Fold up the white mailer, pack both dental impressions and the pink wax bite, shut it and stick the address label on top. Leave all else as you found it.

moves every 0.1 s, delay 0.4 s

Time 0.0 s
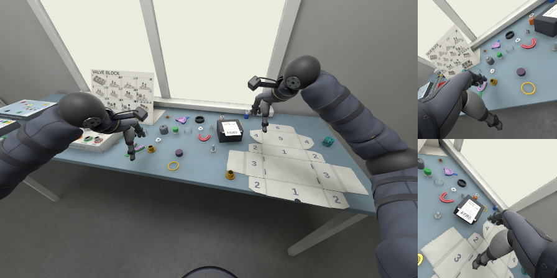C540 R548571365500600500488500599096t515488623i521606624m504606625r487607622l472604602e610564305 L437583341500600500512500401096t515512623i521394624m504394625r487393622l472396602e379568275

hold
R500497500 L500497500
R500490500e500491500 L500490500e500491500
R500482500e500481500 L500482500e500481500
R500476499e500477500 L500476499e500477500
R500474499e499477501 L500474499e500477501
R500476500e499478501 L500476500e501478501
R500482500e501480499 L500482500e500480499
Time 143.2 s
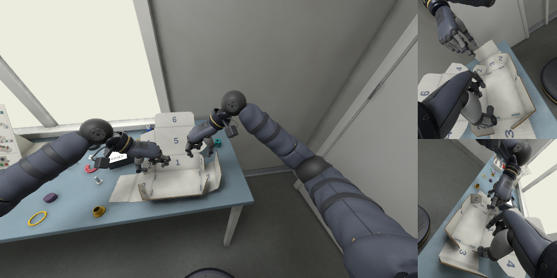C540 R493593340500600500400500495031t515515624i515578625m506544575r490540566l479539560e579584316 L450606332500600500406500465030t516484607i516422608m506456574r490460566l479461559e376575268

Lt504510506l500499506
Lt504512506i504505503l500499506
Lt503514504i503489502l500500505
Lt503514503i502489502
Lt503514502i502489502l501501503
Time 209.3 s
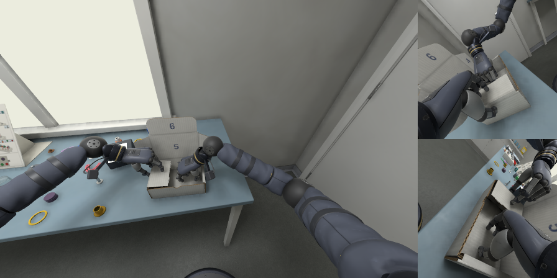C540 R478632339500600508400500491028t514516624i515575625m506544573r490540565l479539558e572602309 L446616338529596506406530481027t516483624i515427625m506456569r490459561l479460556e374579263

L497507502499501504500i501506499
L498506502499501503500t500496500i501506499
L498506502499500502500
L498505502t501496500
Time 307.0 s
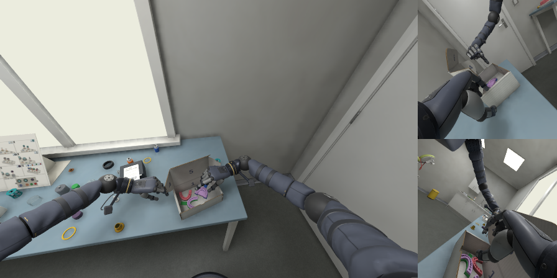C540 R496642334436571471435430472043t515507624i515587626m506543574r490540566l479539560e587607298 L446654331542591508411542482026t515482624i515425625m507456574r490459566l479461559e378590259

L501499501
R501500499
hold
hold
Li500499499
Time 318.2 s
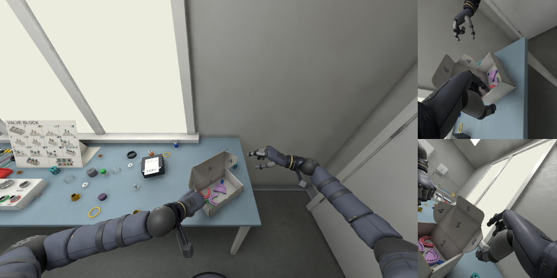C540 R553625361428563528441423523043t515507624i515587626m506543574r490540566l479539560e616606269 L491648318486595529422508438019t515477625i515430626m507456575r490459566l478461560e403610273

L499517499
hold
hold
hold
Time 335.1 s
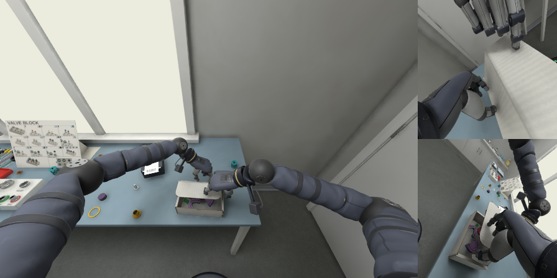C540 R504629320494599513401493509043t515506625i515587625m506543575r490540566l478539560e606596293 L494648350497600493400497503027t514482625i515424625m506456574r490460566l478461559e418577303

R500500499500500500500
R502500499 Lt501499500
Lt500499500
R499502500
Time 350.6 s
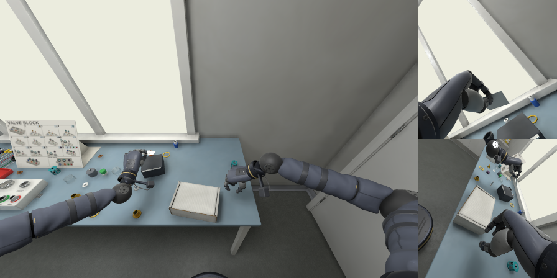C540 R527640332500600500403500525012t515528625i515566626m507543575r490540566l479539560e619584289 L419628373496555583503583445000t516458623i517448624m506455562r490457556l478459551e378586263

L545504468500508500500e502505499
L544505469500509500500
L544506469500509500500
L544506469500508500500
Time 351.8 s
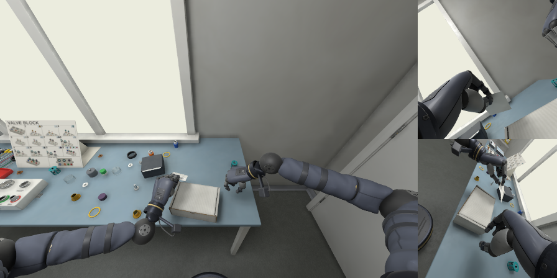C540 R527640332500600500403500525012t515528625i515566626m507543575r490540566l479539560e619584289 L470634338522555581485584447000t516458623i517448624m506455562r490457556l478459551e385598263

R461506511497499501500 L508521492500502500500
R451508514496499501500 L500522494
R450508515497499501500 L497520492
R451507514497499501500e457511527 L497519490
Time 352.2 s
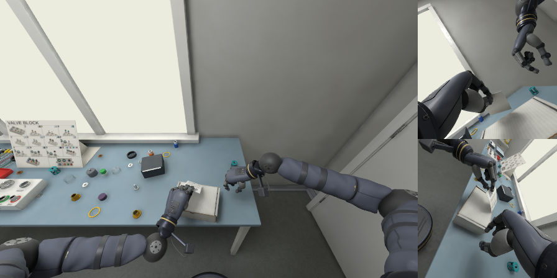C540 R524640334500600499403500525012t515528625i515566626m507543575r490540566l479539560e616586291 L484639328529554579481584449000t516458623i517448624m506455562r490457556l478459551e390605264

R453507513497499501500 L499518491t502490496
R455509513497499501500 L500519493
R460514511498499501500 L499518495
R474521504 L499511498e503503501
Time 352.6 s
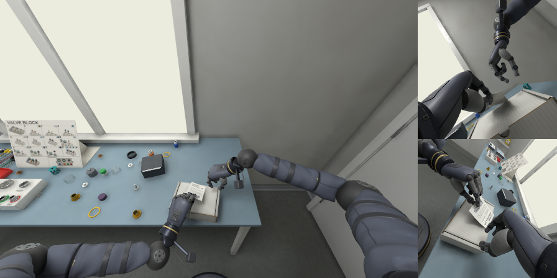C540 R504644339499600493403500523012t515528625i515566626m507543575r490540566l479539560e599593302 L484647325530554578481584449000t516458623i517448624m506455562r490457556l478459551e393608262

R489527498500500500500 Le501500503
R499525496 L501499499
R501519498 L501499499
R500510499
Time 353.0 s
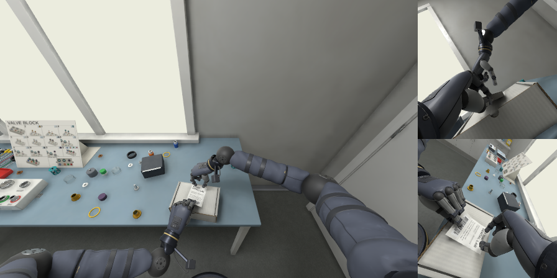C540 R488648343498599490402500522012t515528625i515566626m507543575r490540566l479539560e585596308 L484654322530554578481584449000t516458623i517448624m506455562r490457556l478459551e395611260

R501508499
Ri499501500
Ri499502500
Lt502493497i501508497
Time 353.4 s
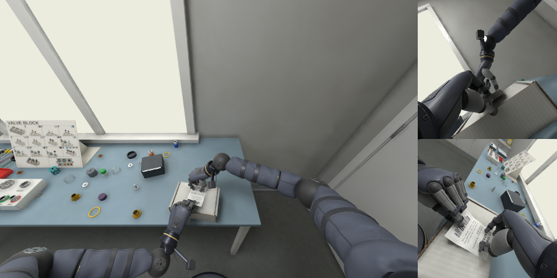C540 R486656342497599490402500522012t515527625i516565625m507543575r490540566l479539560e581600307 L484654323530554579481584449000t516458623i517448624m506455562r490457556l478459551e394610261

Rt500502500 Lt500498499i500503499
Lt500501500i500499500
Ri499502501 Lt500502500i500498500
Lt500503500i500496500
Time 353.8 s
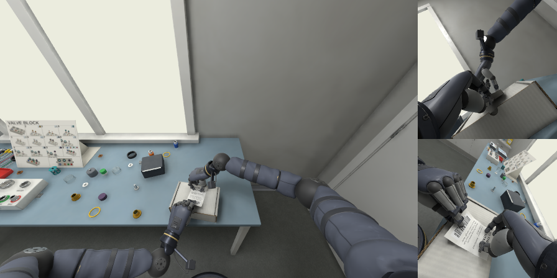C540 R486656342498599490402500522012t515527625i515565625m507543575r490540566l479539560e581600307 L484654323530554579481584449000t516458623i517448624m506455562r490457556l478459551e395610262

Lt501504500i500495500
Rt500503499i499503500 L499501501t500507501i499494501m500501505r500502503l500501502
Lt501508501i499494501m500501504r500501503l500502505
Lt500508501m500501508r500502506l500501504
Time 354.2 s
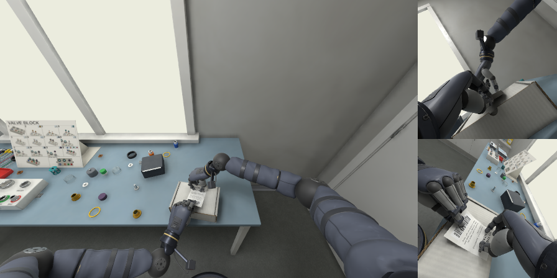C540 R486656342498600490402500522012t515527625i515565625m507543575r490540566l479539560e581600308 L484654323530554578481584449000t515461623i517446624m506455562r490457556l478459551e395610262

Lt500506501i499498500m500500505r500501504
Rt500503500i500498500m500500499 Li499499500m500500503l501500502
Rt500507499i501493499m500500497r500501498l500501498 Lm500500502r500500502
Rt501512497i502489497r500500497l500500497 Lm500500502r500500502
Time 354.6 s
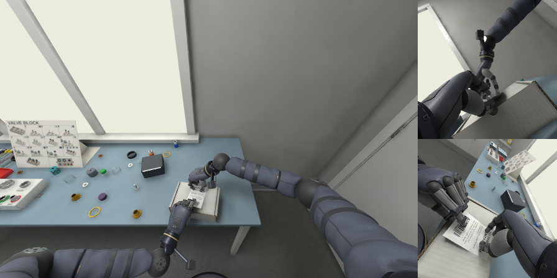C540 R486656342498599490402500522012t515527624i515566625m507543575r490540566l479539560e581600307 L484654323530554578481584449007t516469624i516438625m507456567r490458560l478460555e394610261

Rm500500497r500500497l501500497 L499501500r500500502l500500502
Rt500499501i499506502m499500502r500500502l500500501 Lt499501500m500500502r500500502
Rt499495502r500500502l500500502 Lm500500502r500500502
Ri499508502m500500502r500500502 L499501499l500500501
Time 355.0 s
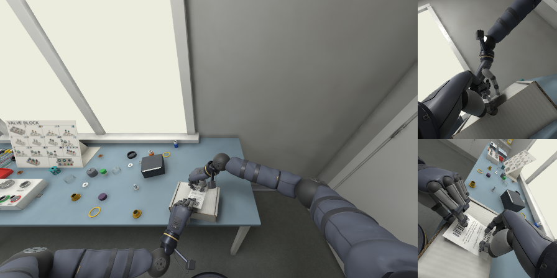C540 R486656342498599490402500522008t515529624i516560624m507543572r490540564l479539558e581600307 L484654323530554579481584449009t515471625i515437625m507457572r490459563l479460557e394610262

Rt499495502i499506501m500500501r500500501l500500501 L499501494t500501500
Rt499495501 L498501489l501501501
Ri499504501 L497500484t500501500
Ri499503500 L496499479
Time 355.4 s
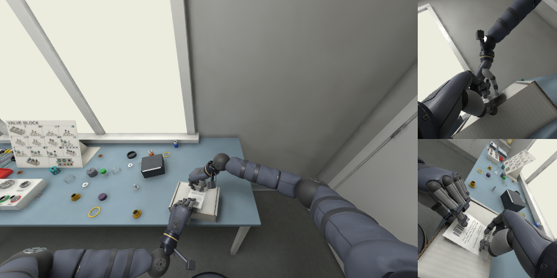C540 R486656342498599490402500522007t515530624i516562625m506543574r490540565l479539559e581600307 L484654322530554578481584449008t515470624i515437625m507457574r490459565l478460559e394610261

Rt499495501 L495495471t500499500
Rt499495501 L495493466e491498486
L496495477
Rt499494501 Lt500499500
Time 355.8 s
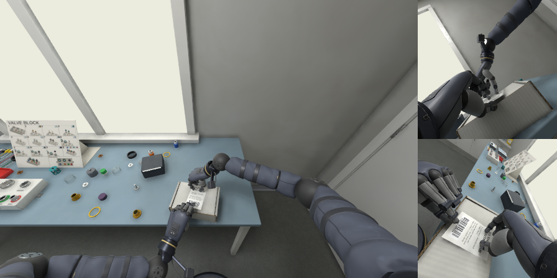C540 R486656342498599490402500522010t515529624i515565625m506543574r490540566l479539560e581600307 L483654317530554578481584449009t515471624i515437625m507457574r490459566l479461560e393611259

hold
hold
hold
hold
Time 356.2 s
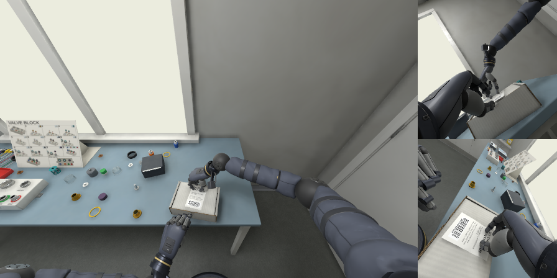C540 R486656342498600490402500522011t515529624i515567625m506543575r490540566l479539560e581600308 L481652306530554578481584449008t515470624i515437625m507457574r490459566l479461560e390610254

Rt500494501
Rt500493501i500501501
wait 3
R503499499
R503492497t499495501
R499491487t500499500 L500500501
R496496478t500504499i500499499
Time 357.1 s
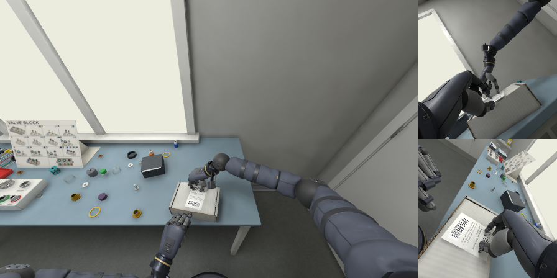C540 R486656342497600490402499522012t515527624i515566626m506543574r490540566l479539560e581600307 L481652306530554578481584449007t515469624i515437625m507457574r490459566l479461560e390610253

R496506481500499500500t500505499
R498511493
R500503500t500502500
R500491499
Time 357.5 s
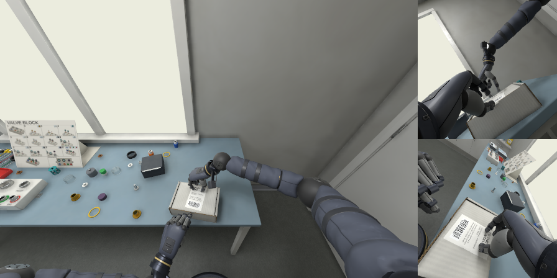C540 R486654339498599490402500522018t515523625i515567626m506543574r490540566l479539560e582599306 L481652305530555578481584449007t515469624i515437625m507457574r490459566l479461560e390610253

R498490487e505496501
R496496476
R497507481
R499513492
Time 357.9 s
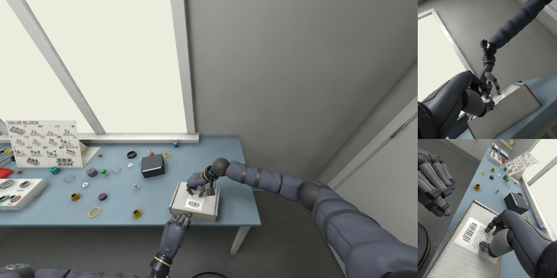C540 R485656335498599490402500521013t515527624i515566625m506543574r490540566l479539560e583601305 L481652306530554578481584449007t515469624i515437625m507457574r490459566l479461560e390610253

R500504499
R500491499
R498489488
R497496477
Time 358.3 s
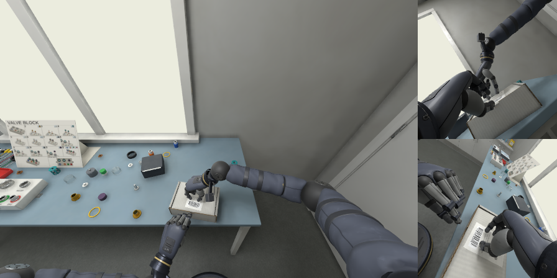C540 R484656328498599490402500521012t515528624i515566625m506543574r490540566l479539560e584602305 L481652306530554578481584449007t515469624i515437625m507457574r490459566l479461560e390610253

R498508481
R499514493
R499511500
hold
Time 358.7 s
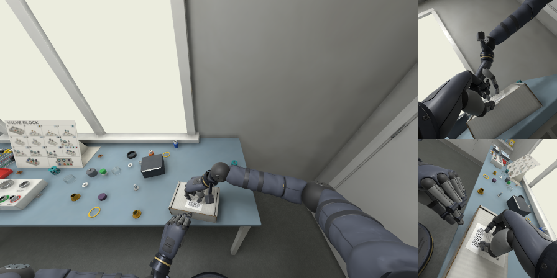C540 R484654326498599490402500521012t515528624i515566625m506543574r490540566l479539560e585601304 L481652305530554578481584449007t515469624i515437625m507457574r490459566l479461560e390610253

hold
hold
R505483499t500491500i500509500 L485487498t500509500i500491500
R512464498501501500500t500480499i500518500 L470475496t500517500i500483500
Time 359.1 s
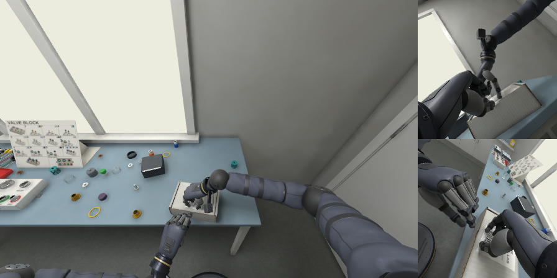C540 R483657322498599490402500521013t515527624i515566625m506543574r490540566l479539560e585604303 L481652306530554578481584449007t515469624i515437625m507457574r490459566l479461560e390610253

R525459496503502500500t500475499i500524500 L462468494t500524500i500476500
R539467491503502499500t500474500i500526500 L463468493t500526500i500474500
R546472490504503499500t500479499i500522498 L464468493t500526499i500476499e471459483
R548473490504503499500t500486499i500514498 L468471494t500519498
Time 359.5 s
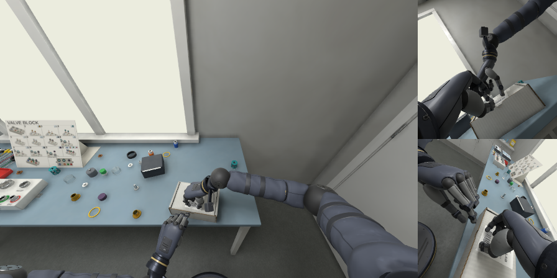C540 R485652321498599490402500521019t515523625i515571625m506543574r490540566l479539560e586603302 L477648305530555578481584449014t515474624i515433625m507456574r490459566l479461560e388608252

R547474491503503499500 L480482497i500491498
R543475492503502498500e539471479 L492494499
R526484495502501499500
R509495498
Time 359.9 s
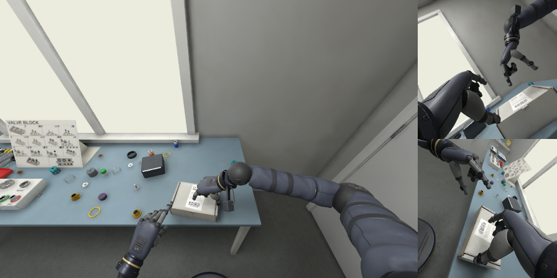C540 R501638319498600496403499525066t515492624i515602625m506543574r490540566l479539560e601595300 L462635302530555578480584449063t515506624i515400625m507456574r490459566l479461560e374592245

L500501501
hold
R500500500
hold
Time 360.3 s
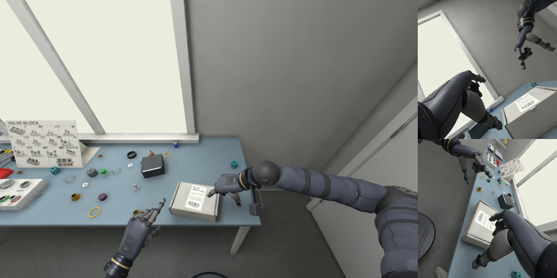C540 R515630316499600500404499528072t515488623i515606623m506543574r490540566l479539560e616585291 L458632301530554578481584449071t515512623i515395624m507456574r490459566l479461560e370586241

L500499499
L500499499
L500500499
hold
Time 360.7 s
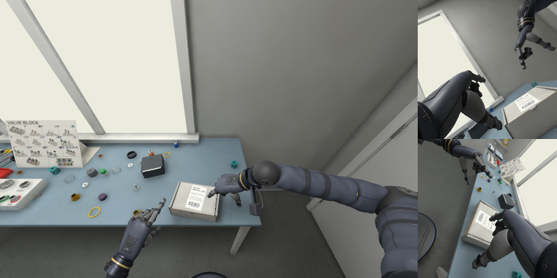C540 R516630316500600500404500528072t515488623i515606623m506543574r490540566l479539560e617585291 L458632301530554578481584449071t515512623i515395624m507456574r490459566l479461560e371586241

hold
hold
hold
hold
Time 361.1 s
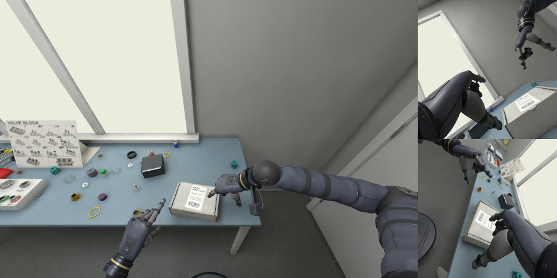C540 R516630316500600500404500528072t515488623i515606623m506543574r490540566l479539560e617585291 L458632301530554578481584449071t515512623i515395624m507456574r490459566l479461560e370586241

hold
hold
hold
hold
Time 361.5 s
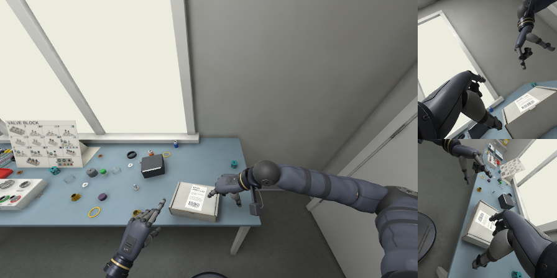C540 R516630316500600500404500528072t515488623i515606623m506543574r490540566l479539560e616585291 L458632301530554578481584449071t515512623i515395624m507456574r490459566l479461560e370586241

hold
